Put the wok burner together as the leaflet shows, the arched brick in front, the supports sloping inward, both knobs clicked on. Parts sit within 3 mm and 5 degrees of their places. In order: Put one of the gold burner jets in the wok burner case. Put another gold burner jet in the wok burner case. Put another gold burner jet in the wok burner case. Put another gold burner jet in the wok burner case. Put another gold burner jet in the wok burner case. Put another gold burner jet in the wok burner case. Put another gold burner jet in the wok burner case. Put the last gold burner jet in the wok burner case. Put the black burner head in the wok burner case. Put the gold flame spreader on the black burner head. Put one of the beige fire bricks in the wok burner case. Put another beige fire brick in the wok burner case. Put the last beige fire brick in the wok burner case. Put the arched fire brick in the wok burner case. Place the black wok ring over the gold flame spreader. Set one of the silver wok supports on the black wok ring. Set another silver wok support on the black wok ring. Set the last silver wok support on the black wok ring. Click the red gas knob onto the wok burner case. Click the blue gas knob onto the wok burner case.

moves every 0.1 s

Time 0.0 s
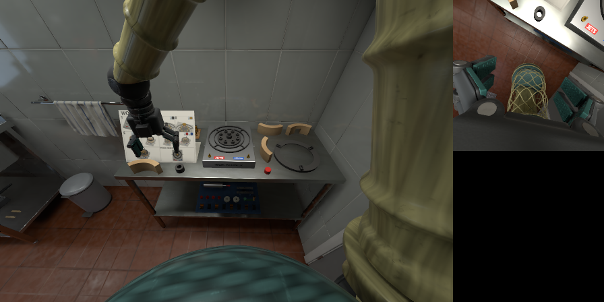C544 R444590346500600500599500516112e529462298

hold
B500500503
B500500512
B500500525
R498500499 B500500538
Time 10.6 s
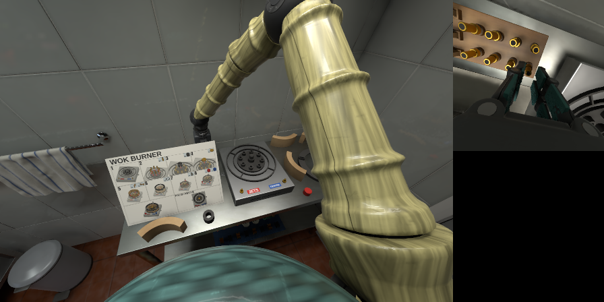C544 R473648399500600500596500528022e535500346

R500516500
R500518500
R500516500
R500511500
R500507499
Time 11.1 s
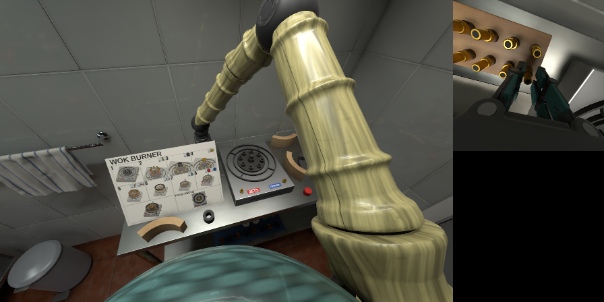C544 R473655399500600500596500528022e532505349

hold
hold
hold
R500500500500500500478
hold
hold
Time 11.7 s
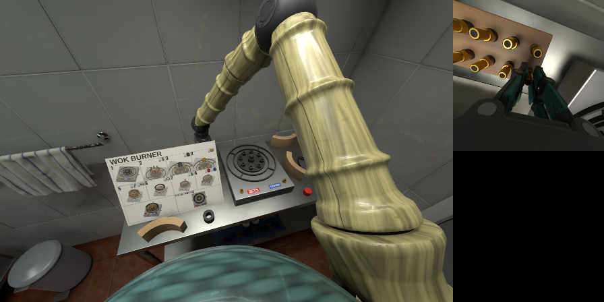C544 R473656399500600500596500528012e532506349

hold
R500496500
R500488500
R505478501
R513470503e521482492
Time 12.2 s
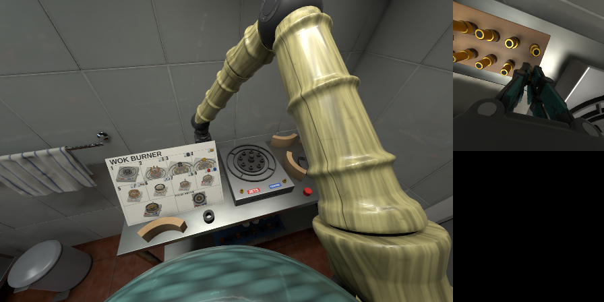C544 R474651399500600500596500528008e534503347

R528469507e533482493
R546473513500500500500e544484494
R557479516e550488495
R562484517e550491495
R563488515e549494495
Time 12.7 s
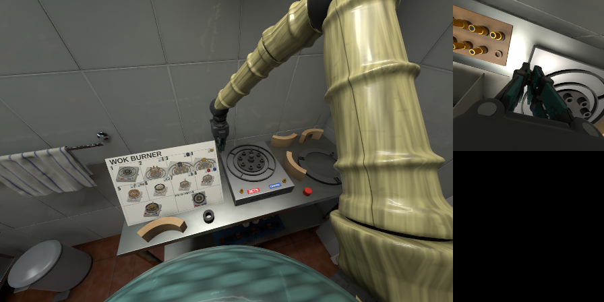C544 R495639405500600500596500528008e557495344

R564488513e549495493
R565489505e548492487
R565489492e546487481
R561488478500501499500e543482474
R552488468e538480470
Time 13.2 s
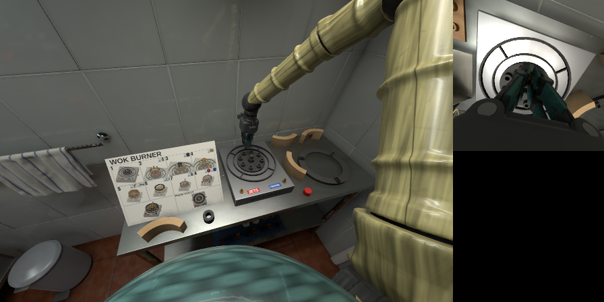C544 R533632404499600500596501528008e583489335

R543491465500501499500
R536494469
R526499477499501499500
R516505486
R508508493
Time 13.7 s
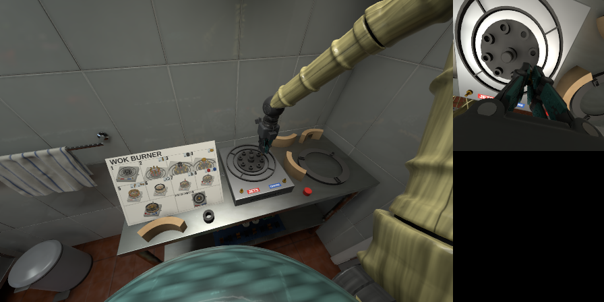C543 R551631390500600500597500526008e595483325

R502508497
R500505499
hold
hold
R499499500
R498499500
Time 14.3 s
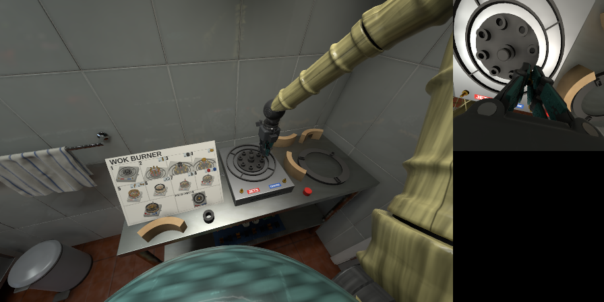C544 R551633389500600500597500526008e595483325

hold
hold
R500500500
hold
R499501499
R499503498
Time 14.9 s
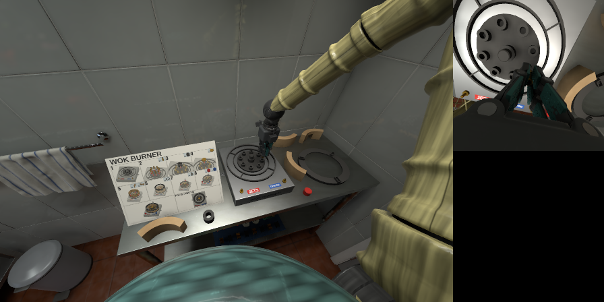C544 R551633389500600500597500526008e594483326

R499505497
R499505498
R499506499
R499507499
R500508499
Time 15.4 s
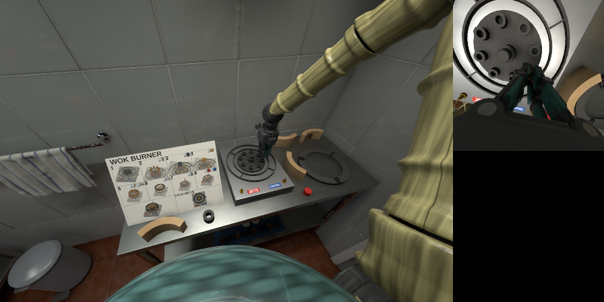C544 R551637389500600500597500526008e593484327

R500508500
R500508500
R499506500e502504504
R499504500e503503502
Re501501501
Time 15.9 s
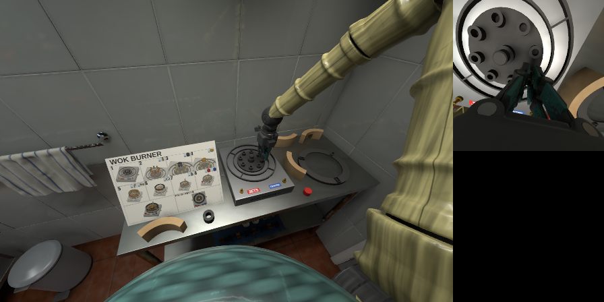C544 R551640389500600500597500526008e592486330

R500500499
hold
hold
R500500500500500501515
hold
hold
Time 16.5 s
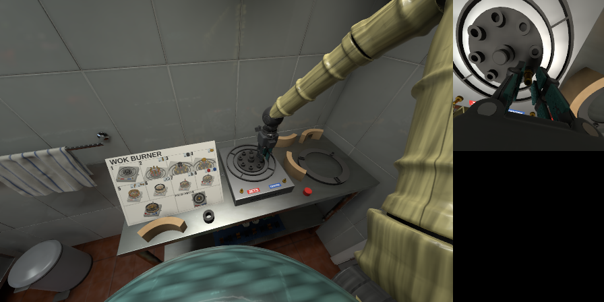C544 R551640389499600500597501526023e593487330

hold
R499495500
R499487499
R497482501
R492480504
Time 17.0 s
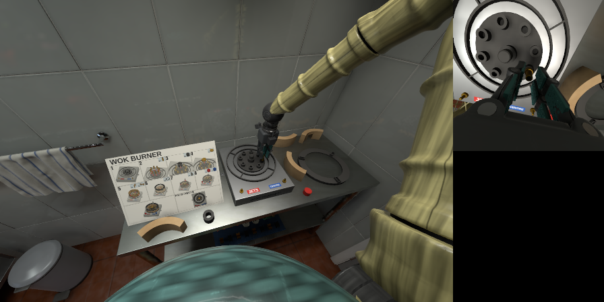C544 R550636389499600500597501526023e594485327

R480485510
R466495517
R456503523
R448506527e463514526
R446506528500499500500e462517526
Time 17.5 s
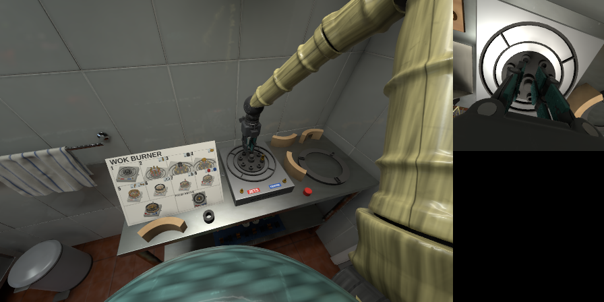C544 R529634400500600499596500526023e581487334

R445506528e462518525
R444506528e461519523
R443507526e460520521
R441507520501499500500e459519518
R440506513
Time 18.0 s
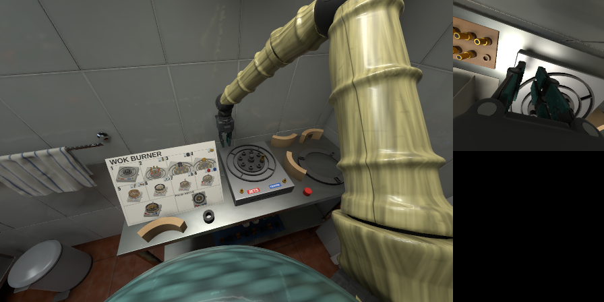C544 R501637412501600499596500527023e559498346

R440506504
R443506495501500501500
R451507491
R462507491e475508501
R475509493
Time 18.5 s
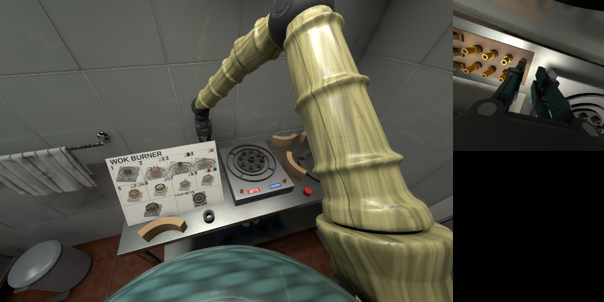C544 R472641411500600500596500528023e538503349

R486511496
R493509498
R498507499
R500504500
hold
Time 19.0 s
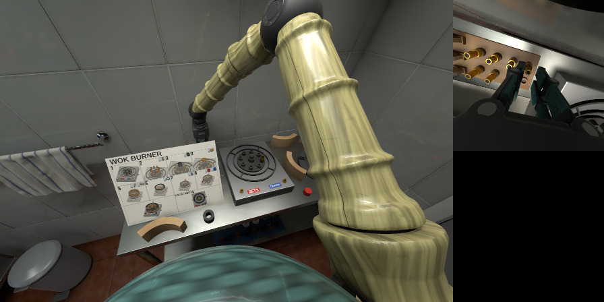C544 R470645410500600500596500528023e535506350

R501500500
hold
hold
hold
R500507499
R500514499
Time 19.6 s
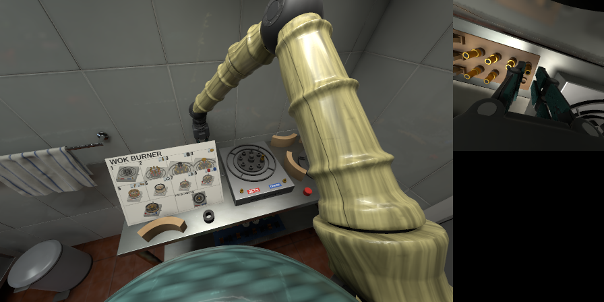C544 R470646410500600500596500528023e535506350

R500520499
R500520500
R500517500
R500511500
R500505499
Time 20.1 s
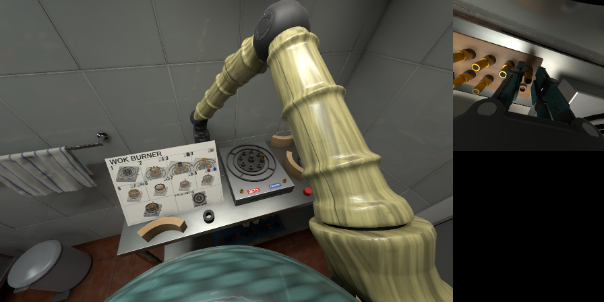C544 R470655410500600500596500528023e532512353

hold
hold
hold
R500500500500500500477
hold
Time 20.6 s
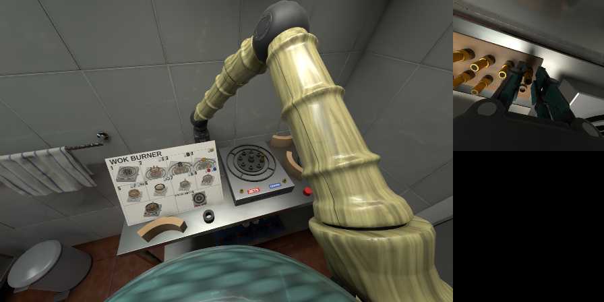C544 R470656410500600500596500528018e532512353

hold
hold
R500498500
R500492500
R501484500
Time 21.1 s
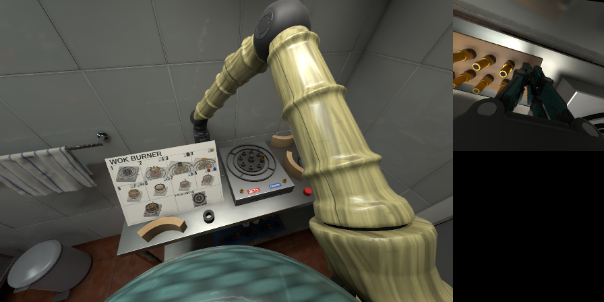C544 R470654410500600500596500528008e532511353

R507476501e514486495
R517471504
R535471509
R550475511
R558482508e548486494
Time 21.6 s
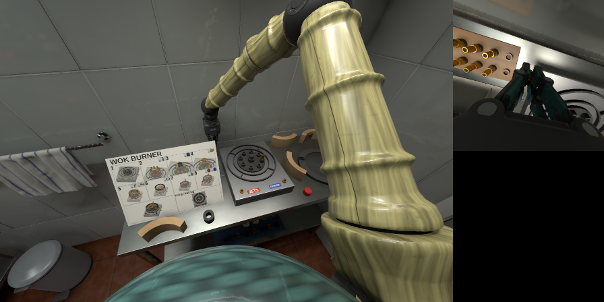C544 R487640414499600501596500528008e546502349

R562487504e549488493
R563489496e547485489
R562489488e545483484
R561489483500501499500e543482481
R561490480e543482478
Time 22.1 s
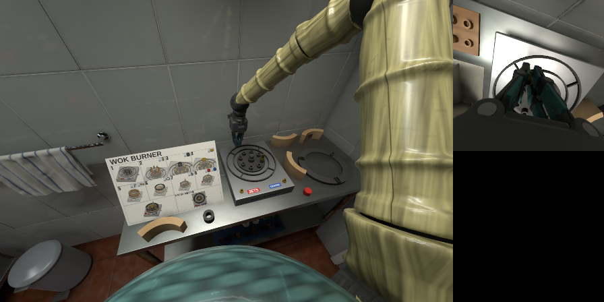C544 R521634409499600501596500527008e572494342

R559490480499501499500e542484477
R555491481e540487477
R545494484e532490481
R535498487500501499500e524494486
R523503492e514498493
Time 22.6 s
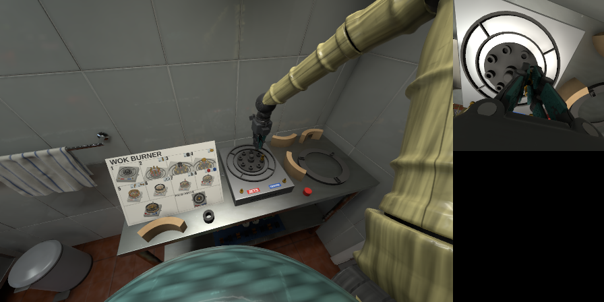C544 R544631400499600500597500526008e592487331

R513507496e505502499
R506508499e499503502
R501506500e499502503
R499502500e499501502
Re499500501
R499500499
